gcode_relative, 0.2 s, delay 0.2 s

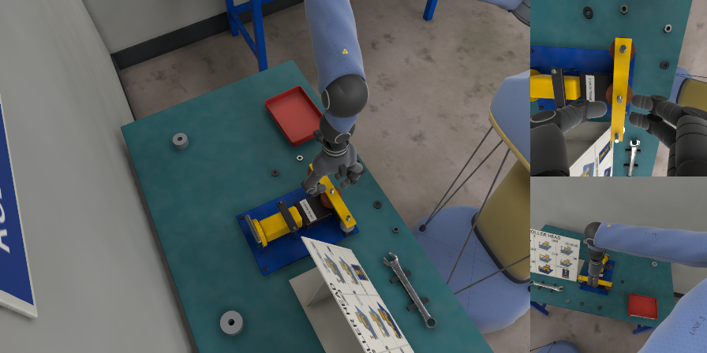R 623 -155 145, 0 1 -100, -100 -6 0, 34, tips 0 -29 159, 15 28 161, -15 27 160. Base. Camera 909 352 1182, -11 -50 -86, -93 35 -8

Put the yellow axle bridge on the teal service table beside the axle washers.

G91 G1 X-0.2 Y0.4 Z-16.8 A0.0 B0.0 C0.0 S33.8
